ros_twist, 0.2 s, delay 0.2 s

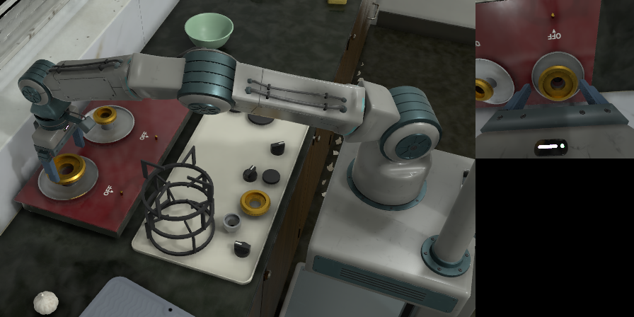R 739 157 128, 0 -1 -100, -2 100 -1, 99. Camera 100 828 1067, 22 -64 -74, -94 -34 1

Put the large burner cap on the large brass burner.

twist: {linear: {x: -0.176, y: -0.217, z: -0.005}, angular: {x: 0.05, y: 0.01, z: -0.43}}
gripper: {position: 0.096}
